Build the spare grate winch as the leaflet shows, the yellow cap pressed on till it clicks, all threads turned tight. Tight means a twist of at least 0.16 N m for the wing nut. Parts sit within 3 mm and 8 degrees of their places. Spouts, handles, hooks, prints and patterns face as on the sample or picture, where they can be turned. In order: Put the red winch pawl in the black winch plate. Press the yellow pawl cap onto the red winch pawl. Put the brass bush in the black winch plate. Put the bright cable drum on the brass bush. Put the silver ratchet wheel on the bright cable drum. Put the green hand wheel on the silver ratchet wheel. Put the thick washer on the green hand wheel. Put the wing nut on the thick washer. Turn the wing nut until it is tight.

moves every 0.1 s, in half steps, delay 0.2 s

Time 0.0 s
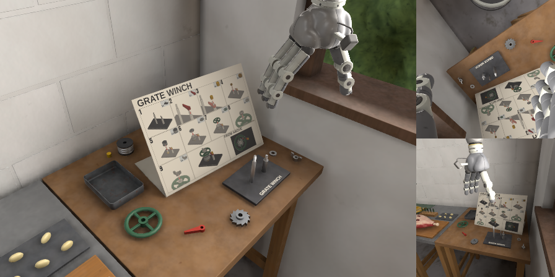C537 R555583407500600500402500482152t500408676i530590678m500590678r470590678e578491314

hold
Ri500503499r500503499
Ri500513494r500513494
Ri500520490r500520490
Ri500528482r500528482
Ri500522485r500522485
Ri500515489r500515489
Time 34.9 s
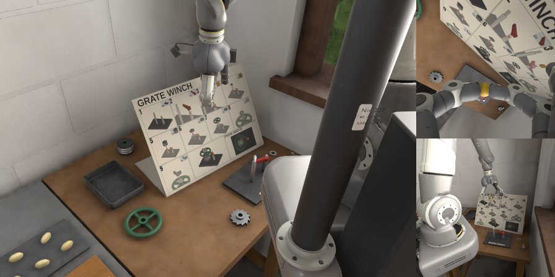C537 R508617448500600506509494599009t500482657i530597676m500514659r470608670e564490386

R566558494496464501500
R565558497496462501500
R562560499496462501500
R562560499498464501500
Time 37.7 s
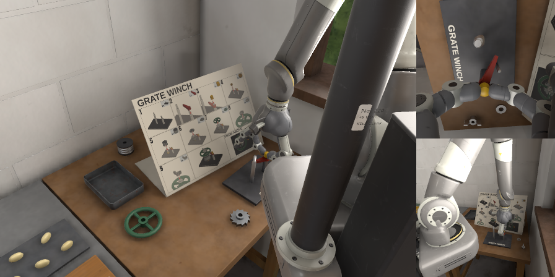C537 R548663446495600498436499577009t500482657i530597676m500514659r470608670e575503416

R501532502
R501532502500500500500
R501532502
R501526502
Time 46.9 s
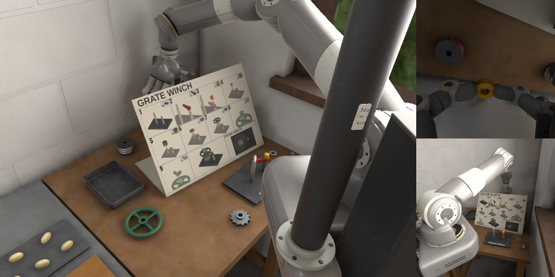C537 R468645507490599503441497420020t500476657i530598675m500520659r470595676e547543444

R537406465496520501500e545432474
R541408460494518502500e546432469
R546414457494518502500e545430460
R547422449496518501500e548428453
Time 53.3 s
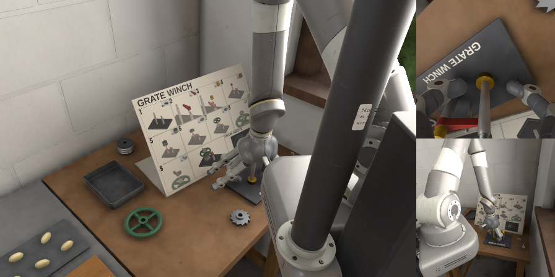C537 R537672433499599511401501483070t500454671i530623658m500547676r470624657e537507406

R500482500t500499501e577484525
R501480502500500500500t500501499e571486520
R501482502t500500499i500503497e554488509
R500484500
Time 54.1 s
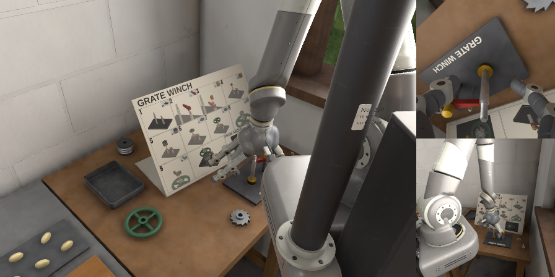C537 R537664434499599510401501483078t500448676i530622659m500550678r470625657e560500409

R496436501e547466449
R487446506498498501500e535476459
R467446520497496499500e528484469
R448438530497492499500
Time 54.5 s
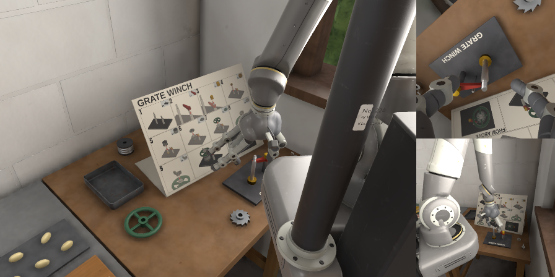C537 R536652434499599511402501483078t500448676i530622659m500550678r470625657e569495401

R435430536497490499500
R429430538497490499500
R425434536497492499500
R421434534497492499500
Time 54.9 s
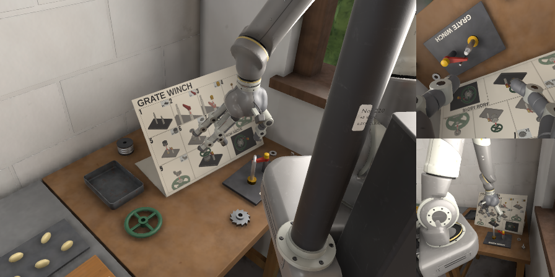C537 R523636441499600509403501476078t500448676i530622659m500550678r470625657e573492395

R419436533497490499500
R419436533497490499500
R420438535497492499500
R421438536497492499500
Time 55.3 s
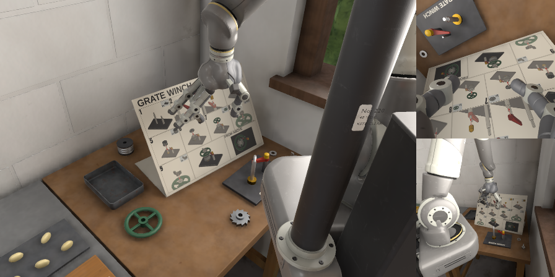C537 R505621449499600506405501469078t500448676i530622659m500550678r470625657e570493398

R420442542500492500500
R418448546500492500500
R413462546499492498500
R409476547499494498500
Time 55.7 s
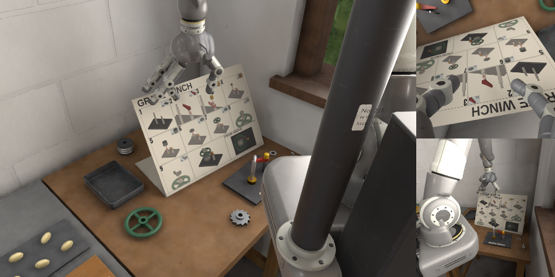C537 R487608458499600505407501463078t500448676i530622659m500550678r470625657e564498406

R407500548499494498500
R406522546499494498500
R413544542499494498500
R419560538500494500500
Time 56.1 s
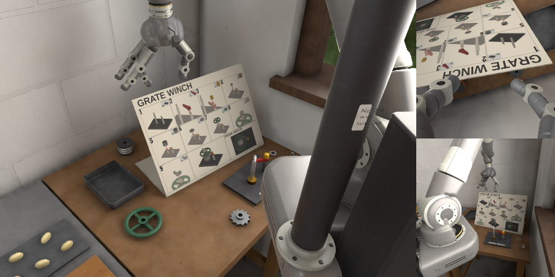C537 R466607468501600503409502458078t500448676i530622659m500550678r470625657e548511420

R427572532498494501500
R434580527498494501500
R441588523500496500500
R445594515500496500500
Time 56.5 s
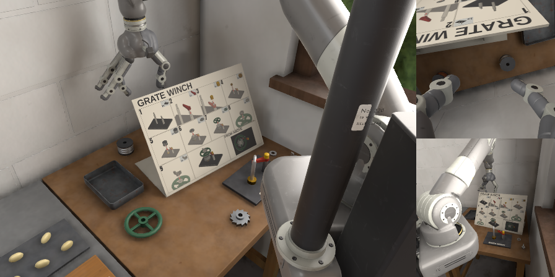C537 R450622475503600500411502454078t500448676i530622659m500550678r470625657e532530428

R450596507499496503500
R454598500501496504500
R461598492502496503500e470568508
R467596486502496503500
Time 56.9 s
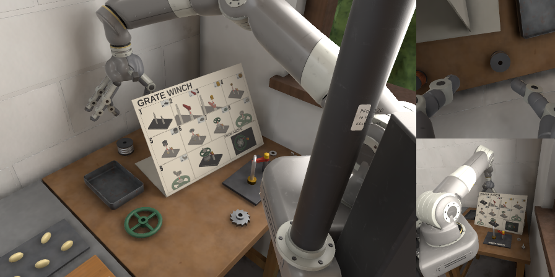C537 R439640477503600499412502452078t500448676i530622659m500550678r470625657e522544430

R473584485
R482570488502498503500
R490548492
R495530496502500503500
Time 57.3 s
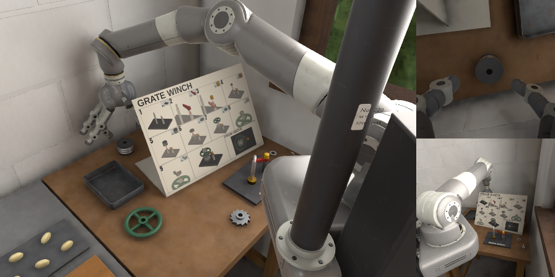C537 R432662474502600500413501450078t500448676i530622659m500550678r470625657e514561431

R500514500
hold
R500498500
hold
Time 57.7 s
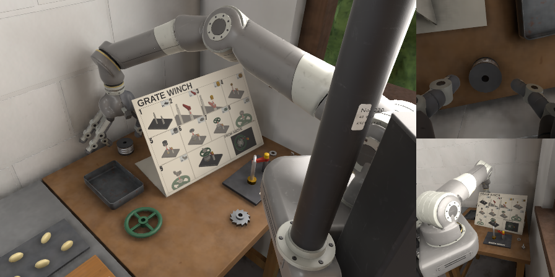C537 R432666474501600500413501450078t500448676i530622659m500550678r470625657e514562431

hold
hold
R502514499t500505497i500502498m500495498
R502528499
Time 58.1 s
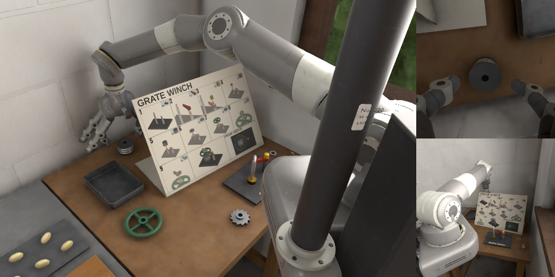C537 R431666473500600500413501450078t500448676i530622659m500550678r470625657e514562431

R502534499t500505496m500494496
R500532500t500506493i500503497m500494493
R502528499t500505492m500495492
R500520500t500505492m500496492
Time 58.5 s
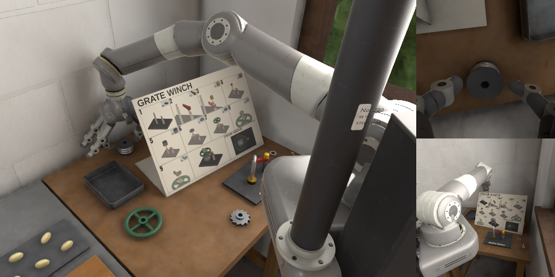C537 R432672473501600500413501450067t500454672i530621660m500544675r470625657e513565431

Rt500504494m500496493
Rm500496492
Rt500501500m500495495
Rt500496505m500501500
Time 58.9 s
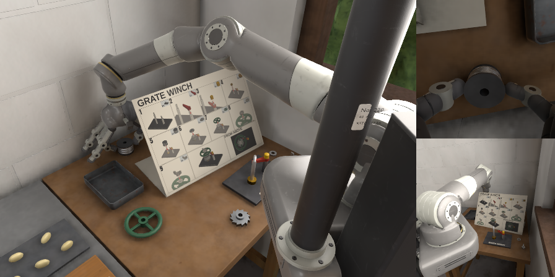C537 R432675473500600500413501450052t500461663i530621661m500536663r470625657e513568431

Rt500504503i500502498m500491499r500497502
R503500501t500512500i500499501m500481495r500494505
Rt500520492i500495504m500473487r500493506
Ri500493505m500476487r500492506
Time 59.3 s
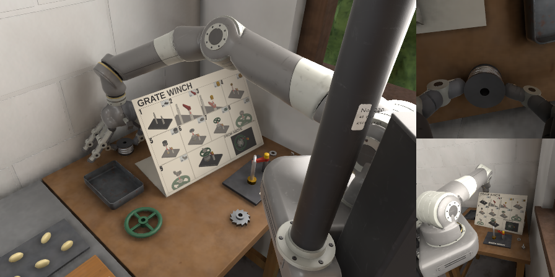C537 R432675473500600500413501450051t500460666i530620661m500534662r470623658e513568431

R500500500i500492506r500492506
Ri500492506r500492506
Ri500492505r500492505
R500494500i500495503m500478490r500492505
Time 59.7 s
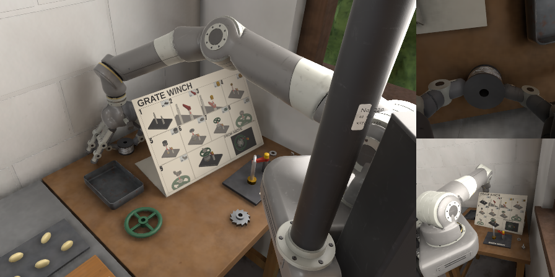C537 R432676473501600500413501450047t500462664i530612668m500532660r470613666e513568431

R500484500i500498501r500492505
R501470502i500496502r500492505
R506444506i500495503r500492505
R512420514
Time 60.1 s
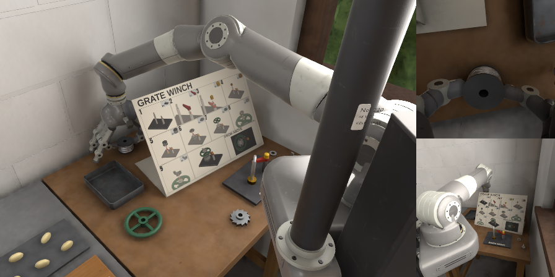C537 R432673473500600500413501450047t500461664i530606671m500532660r470604672e513566431

R519404518500502500500i500496502
R526400521e531444506
R532398519499504498500
R538400513i500498501
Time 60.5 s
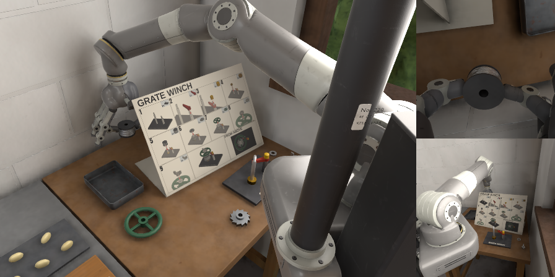C537 R435656476500600501413501451047t500461664i530600674m500532660r470598675e516557432

R543400503499504498500
R547402495
R553406489500504500500
R558410483500506500500
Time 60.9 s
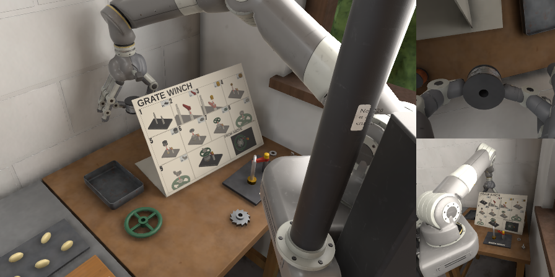C537 R445632478500600501412501453047t500461664i530598675m500532660r470598676e528538431

R561414476
R564418474497504499500
R571428469497504499500e566432473
R578438465499504498500e569434466
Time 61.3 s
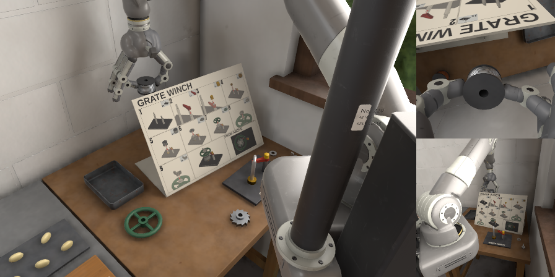C537 R456615474500600501410500456047t500461664i530598675m500532660r470598676e538524427

R585456457499506498500
R590474451499506498500
R591498449499504498500
R588518448497504499500
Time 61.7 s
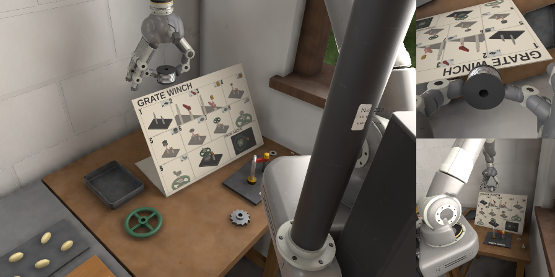C537 R476604465500600501408500460047t500461664i530598675m500532660r470598676e557505415

R586534449497506499500
R583542451499506498500
R582548454499506498500
R580552458499506498500
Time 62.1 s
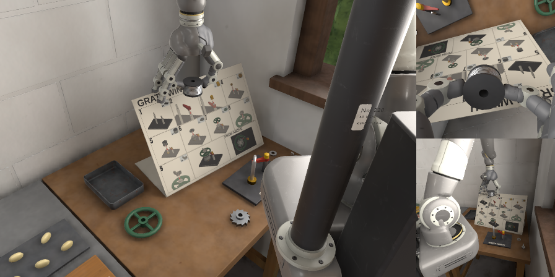C537 R493609455500600501407500463047t500461664i530598675m500532660r470598676e566498406

R579556464499506498500
R578560465499506498500
R579560464499506498500
R579558464500506500500
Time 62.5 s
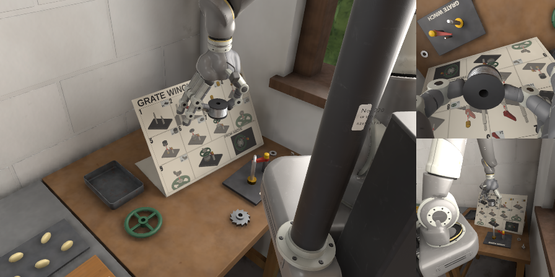C537 R513624445500600500405500468047t500461664i530598675m500532660r470598676e573492396

R576554463500506500500
R573550465500506500500
R559544473500506500500
R545538477
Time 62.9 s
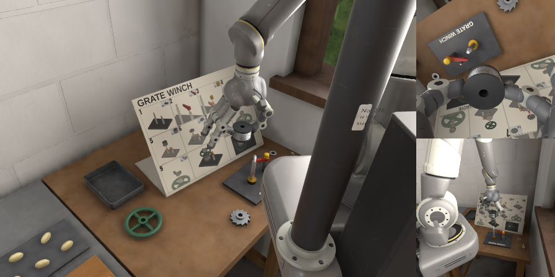C537 R528635438500600500404500471047t500461664i530598675m500532660r470598676e575491394

R528526484499502498500t500518493i500499500m500479492r500500499
R514516493
R505508497
Ri500498501r500497501
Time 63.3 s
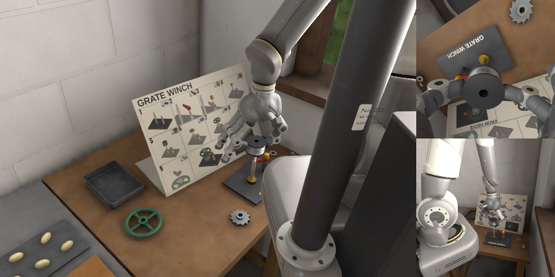C537 R537643433500600500403500474047t500461664i530597676m500532660r470597676e577492395

hold
hold
R501508502
R499518503
R498528501
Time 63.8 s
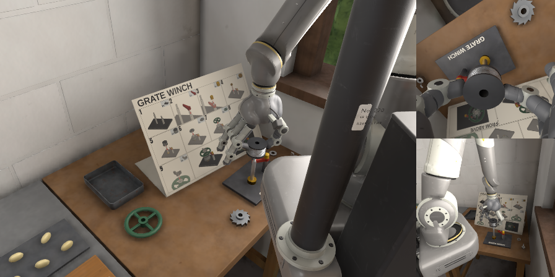C537 R537644433500600500403500474048t500461664i530595676m500532660r470595676e576492396

R500536500
R502536499
R500536500
R500548500
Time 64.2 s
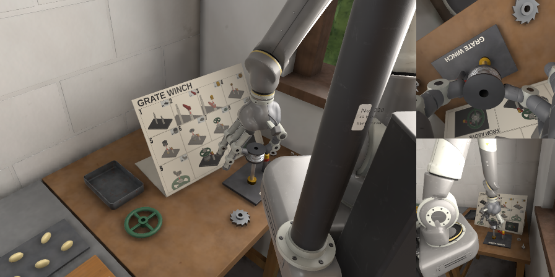C537 R537651433501600500403500474048t500461664i530595676m500532660r470595676e574496404

R502562499
R503560501
R501548502
R500532500
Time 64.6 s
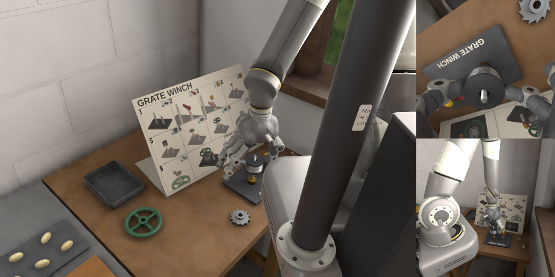C537 R537663433500600499403500474048t500461664i530595676m500532660r470595676e567503415

R501518502
R501506502
hold
hold
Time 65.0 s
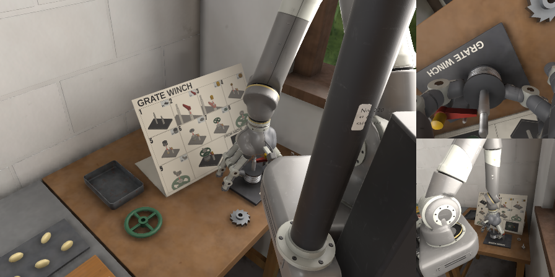C537 R537670433501600500403500474048t500462664i530595676m500532660r470595676e562506418

Rt500509497m500488496
Rt500499500m500499500
Rt500498502m500501500
Rt500497504m500502500
Rt500496507m500503503
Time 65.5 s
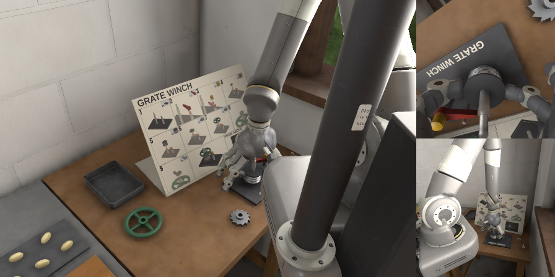C537 R537670433500600500403500474051t500460664i530595676m500534661r470595676e562506418

R500498500t500493510i500508496m500509513r500509496
Rt500495506i500517491m500509514r500517491
Rt500496502i500517490m500505509r500517491
Rt500500498i500515490r500516489
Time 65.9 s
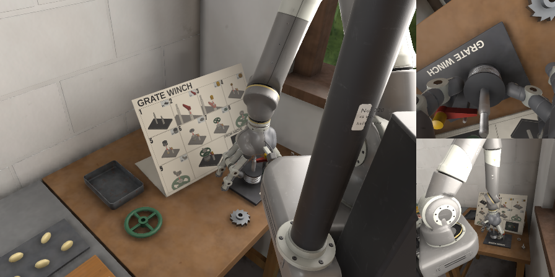C537 R537669434500600500403500474067t500453674i530602673m500543672r470602673e562506418

Rt500500498i500510492r500514489
R502498499t500503497i500512491r500511491
R502488499t500503498r500508494
R500474500t500502499i500506495r500504497
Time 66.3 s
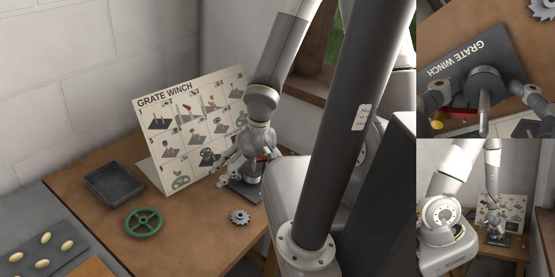C537 R537669434500600500403500474069t500452673i530617663m500544674r470619662e562506418

R499452498
R499436498
R500434500r500502498
R500444500
